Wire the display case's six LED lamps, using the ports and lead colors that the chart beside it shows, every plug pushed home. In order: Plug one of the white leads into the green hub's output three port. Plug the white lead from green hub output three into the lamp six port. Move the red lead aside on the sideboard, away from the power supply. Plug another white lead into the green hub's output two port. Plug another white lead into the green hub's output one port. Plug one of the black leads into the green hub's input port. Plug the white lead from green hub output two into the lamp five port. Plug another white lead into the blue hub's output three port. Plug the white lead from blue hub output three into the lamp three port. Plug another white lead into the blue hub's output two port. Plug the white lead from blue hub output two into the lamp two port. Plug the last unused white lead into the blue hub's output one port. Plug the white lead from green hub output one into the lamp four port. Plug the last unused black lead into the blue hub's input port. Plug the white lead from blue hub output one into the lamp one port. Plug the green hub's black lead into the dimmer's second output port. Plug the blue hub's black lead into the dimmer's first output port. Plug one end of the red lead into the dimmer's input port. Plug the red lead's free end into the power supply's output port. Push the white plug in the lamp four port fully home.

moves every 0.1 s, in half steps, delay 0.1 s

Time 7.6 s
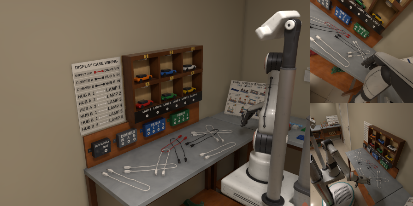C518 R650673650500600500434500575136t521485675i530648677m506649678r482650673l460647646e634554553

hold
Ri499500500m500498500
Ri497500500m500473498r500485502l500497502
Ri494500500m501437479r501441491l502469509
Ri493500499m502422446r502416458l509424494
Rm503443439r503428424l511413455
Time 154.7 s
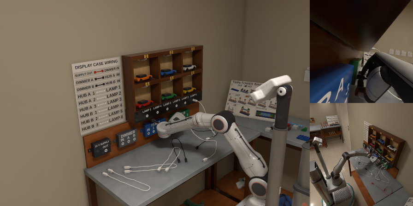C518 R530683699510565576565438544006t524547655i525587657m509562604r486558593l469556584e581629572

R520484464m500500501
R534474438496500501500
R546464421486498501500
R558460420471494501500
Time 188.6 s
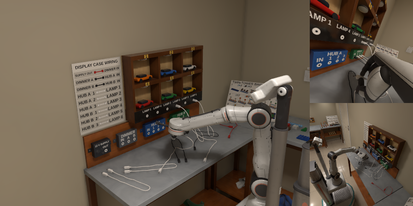C518 R523678644491582556548454575000t524552654i526581656m509564589r486561580l469559572e608611543

R494528594543534491500
R482528595539528492500
R472522587530520495500
R464514571516512498500
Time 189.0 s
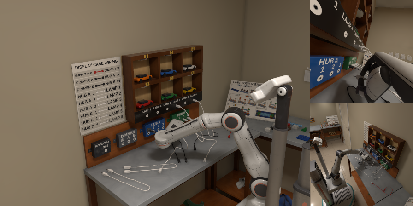C518 R520682665508564576558435549000t524552654i526581656m509564589r486561580l469559572e584622556

R466504554
R472500538502500500500
R484500520
hold
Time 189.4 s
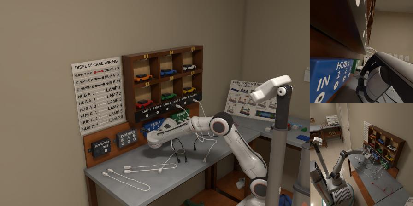C518 R513682674510562578559433546000t524552654i526581656m509564589r486561580l469559572e576628562

hold
hold
R502500501
hold
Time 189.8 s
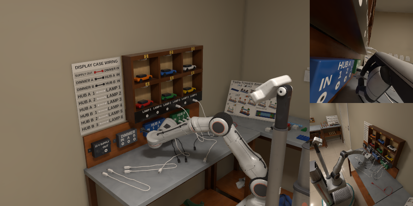C518 R513683674510562578559433546000t524552654i526581656m509564589r486561580l469559572e576628562

hold
R499498504503500503500
R494498510505498505500
R494500510
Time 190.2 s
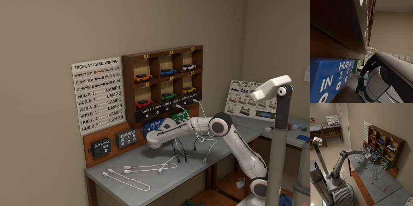C518 R512683675508561579560433545000t524552654i526581656m509564589r486561580l469559572e576629563

R497498505
R499496504
R497498505
R497500505
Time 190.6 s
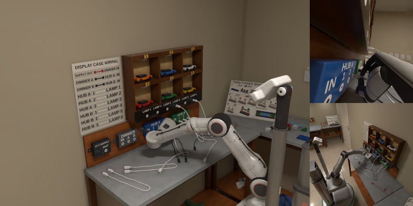C518 R511683676508560579560433545000t524552654i526581656m509564589r486561580l469559572e575630563

R497498505
hold
R500498502500500500500
hold
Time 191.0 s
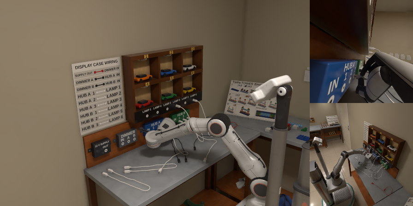C518 R510683677508561579560433545000t524552654i526581656m509564589r486561580l469559572e574630564

hold
R499498502
R497500505
R495500505
R496500507
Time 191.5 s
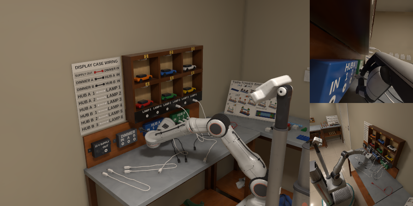C518 R510683678508560579560433545000t524552654i526581656m509564589r486561580l469559572e573631564

R498500507
R495500505
R495500505
hold
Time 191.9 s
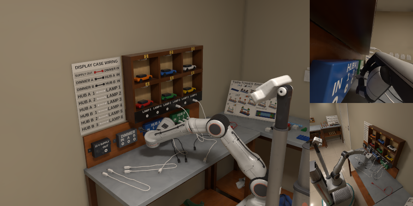C518 R509683678508560579560433544000t523552654i526581656m509564589r486561580l469559572e573632565

hold
hold
hold
R496500507
R494500510
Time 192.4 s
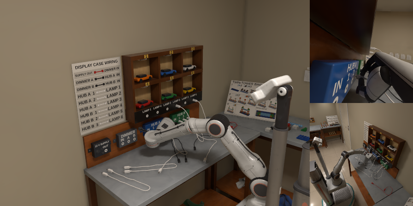C518 R509683678508560579560433544000t523552654i526581656m509564589r486561580l469559572e573632565

R493500512
R491500513
hold
hold
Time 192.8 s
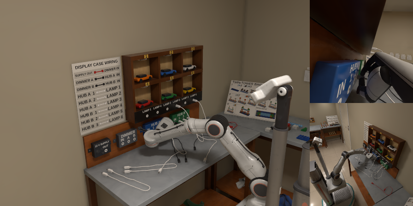C518 R508683680508560579560433544000t522553653i526581657m509564589r486561580l469559572e572633565

hold
R499500502t504512495i503487494
R502500501t501504498i501495498
R502500501t500499500i500501500
Rt499498500
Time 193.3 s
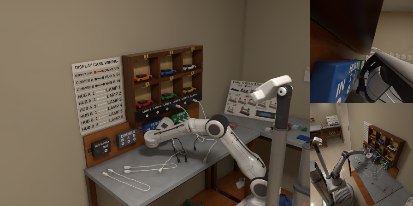C518 R508683679508560579560433545000t522552653i526582657m509564589r486561580l469559572e572632565

Rt500498500i500502500
Rt500498500i499502500
Rt500497500i499503500
Rt500498500
Rt501499501i500502500m500499505r500498503l501498503
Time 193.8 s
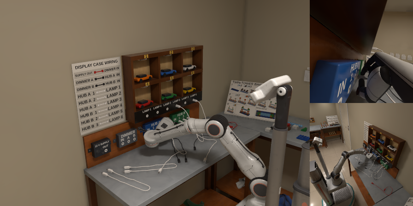C518 R508683680508560579560433545005t521549653i525586657m509564589r486561580l469559572e572633565

Rt502499501m500498510r500496505l500498505
Rt502499501m500497511r500497509l502496506
Rm499499510r500499506l501499507
R504496499t501499500m499500506r500500504
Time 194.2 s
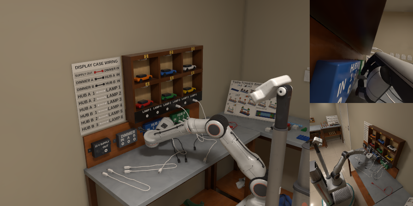C518 R508683680508560579560433545005t523547654i525587657m509561601r486557588l470555579e572633565

Rr500500503l500501504
Rm500500502r500500503
Rm500500502r500500503l501500502
Rr500500503l501500502
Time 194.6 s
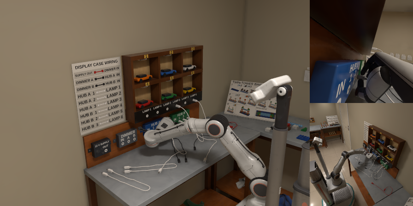C518 R508683680508560579560433545006t524547654i525587657m509561604r486558591l469556583e572632565

hold
R507492486
R515480461r500500501
R517470434491494496500l500499500
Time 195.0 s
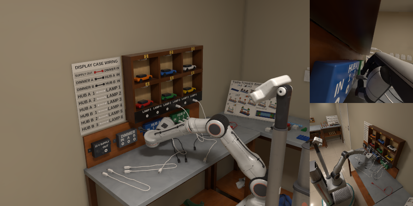C518 R510681676508560579560433545006t524547654i525587657m509561605r486557593l470556584e574630563

R514468416472484486500
R509472411456474482500
R504482417446468482500
R498494426442464483500
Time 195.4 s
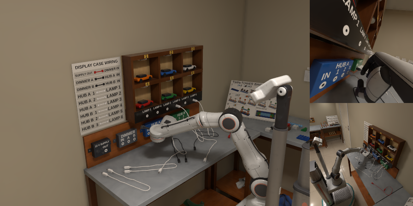C518 R511677656504579561542443571006t524547654i525587657m509561605r486557594l470555584e590618552

R495500431441462488500
R496502433444458491500
R495506437447456495500
R495508439450454498500
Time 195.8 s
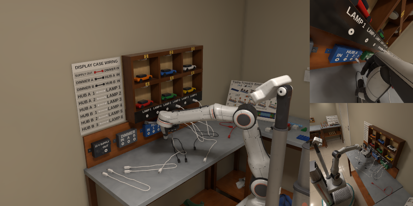C518 R510680640500597525511475596006t524547654i525587657m509561605r486557594l470555584e603613547

R494510442455454501500
R494510442460454504500
R492514444464454505500
R493514446467454508500
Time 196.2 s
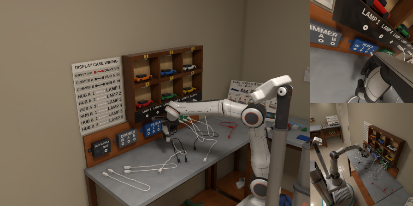C518 R508683625497600495477504597006t524547654i525587657m509561605r486557594l470555584e611611545

R493516446470454512500
R493516448475456515500
R494516450477458516500
R494516450479458515500
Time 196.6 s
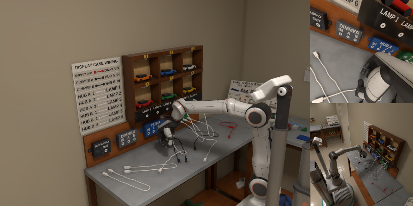C518 R506687612495597475445518581006t524547654i525587657m509561605r486557594l470555584e615610544

R494516450482460519500
R494518450484462520500
R494518452485464522500
R494518452487466524500
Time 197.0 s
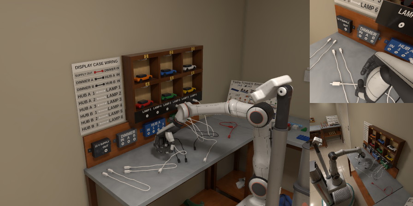C518 R504690600492592463421517559006t524547654i525587657m509561605r486557594l470555584e616610543

R495518454490468525500
R496518458492474525500
R495516464493480522500
R497510472494484518500
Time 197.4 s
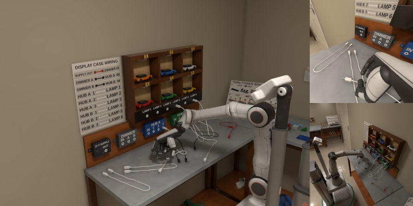C518 R502694590485589456408505540006t524547654i525587657m509561605r486557594l470555584e617610543

R498506482495490514500
R500504492496494507500
R501502498
hold
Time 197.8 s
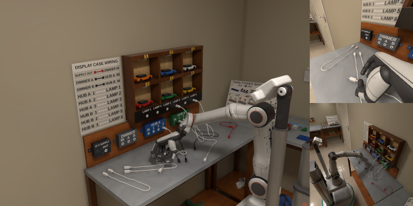C518 R501695587483587453406500535006t524547654i525587657m509561605r486557594l470555584e617610544

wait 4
R502500500
hold
hold
hold
R497510486
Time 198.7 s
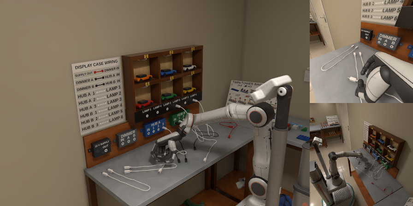C518 R501696587483586453406500535006t524547654i525587657m509561605r486557594l470555584e617610544

R494522475
R492526469
R493524473502500501500
R497522480
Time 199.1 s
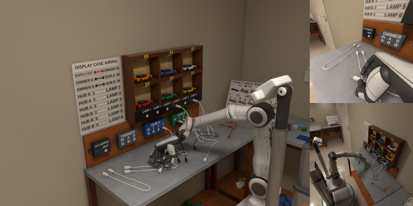C518 R499701582483587453406500534006t524547654i525587657m509561605r486557594l470555584e617610543

R499520488
R500514494
R500508498
R502504501
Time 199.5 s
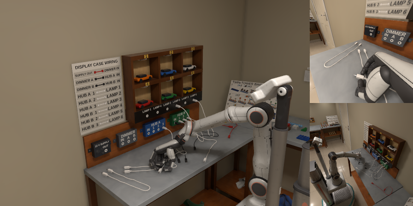C518 R499704580483587453406500534006t524547654i525587657m509561605r486557594l470555584e616610543

hold
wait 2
Rt500505501i500495500
hold
Rt500504500i500495500
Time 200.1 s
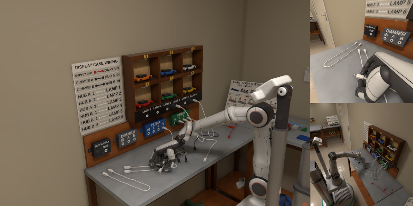C518 R499705580483587454406500535003t524549655i525585657m509561605r486557594l470555584e616610543

Rt500503500i501494500
Rt500500499i501497499
Rt500504497i501494496m500500497r500500497l501501498
Rt501508495i502491494m500500495r500500496l501501496
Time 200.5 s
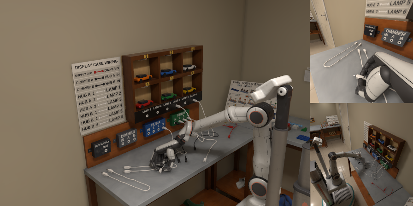C518 R499705580483587454406500535000t525550655i526582657m509561605r486557594l470555584e616610543

Ri501492495r500500496
Rt500504499i500496499m500500495r500500496l501501496
R500500500t500502499i500497499m500500496r500500496l501501496
Rt500504499i501496498m500500496r500501496
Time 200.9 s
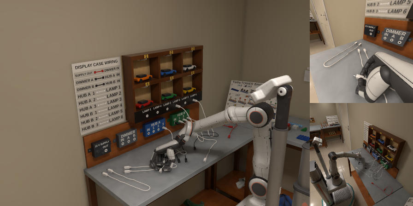C518 R499705580483587453406500535000t525551654i526581656m509562599r486557588l470557580e616610543

R502502500t500505499i501495498m500500496r500501496l500501497
Rt500506498i501494497m500500496r500501496l500501497
Rt501507498i501493497m500500496r500501496l500501497
Rt501508497i502492496m500501496r499501496l500501497
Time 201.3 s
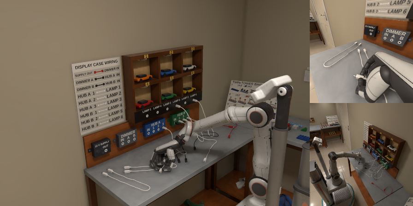C518 R499705580483587453406500535000t525551654i526581656m509562594r486558583l470558575e616610543

Rt501509497i502491496r499501497
Rt501510496i502490495m500502498r499502498l500501498
R502486500t501515494i502486493
R502462500t501516493i502485492m500501499r500502499
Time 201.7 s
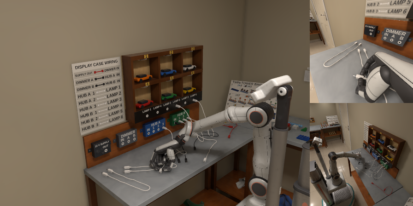C518 R499705580483587453406500535000t525552654i527580656m509563590r486560580l469559573e616610543

R502438500500506500500t502514494i502486493
R503428497501516498500t502512494i502487493m500500499
R505438495501524498500t502514494i503485492
R503450497500532500500t502516493i503484491
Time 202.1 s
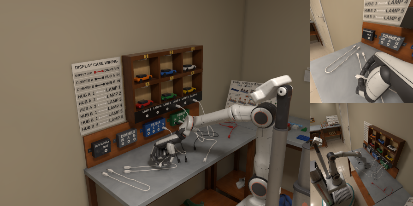C518 R499692580480587455409500542000t524552654i526581657m509564589r486561580l469559572e624609537

R504460499500536500500
R507462502500534502500
R511456510500534506500
R519450518500534506500
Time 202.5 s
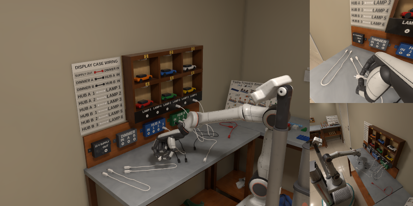C518 R500683581467586462424500565000t524552654i526581657m509564589r486561580l469559572e634610530

R526444529499534504500
R532446537499536504500
R542450553497540503500
R554450569494544501500
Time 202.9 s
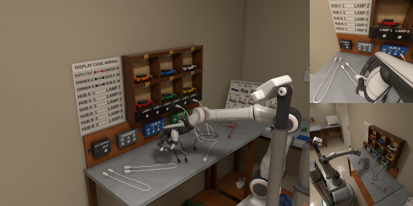C518 R505671588454584471444498583000t524552654i526581657m509564589r486561580l469559572e643612524

R561454582496546499500
R565460589495546497500
R570466592495546495500
R573470595496546493500
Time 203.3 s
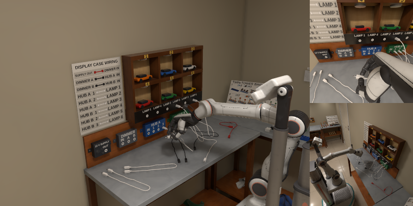C518 R517662606445582484475502597000t524552654i526581657m509564589r486561580l469559572e644613520

R573474595498546492500
R573476595498546492500
R573480593500546492500
R573480593500546494500
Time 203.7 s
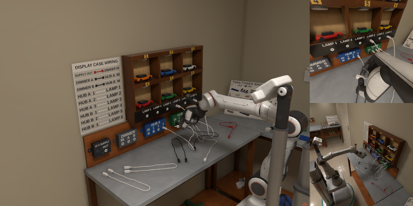C518 R533656628445584500509506599000t524552654i526581657m509564589r486561580l469559572e640612520

R571482596500546494500
R569484596500544494500
R568484599502544493500
R566484601502544493500
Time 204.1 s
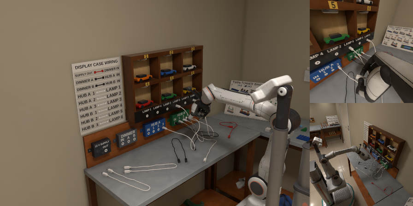C518 R548652649450585517541506591000t524552654i526581657m509564589r486561580l469559572e632610526

R558486603503544495500
R549488607505542495500
R532490612505538495500
R509494611505534497500
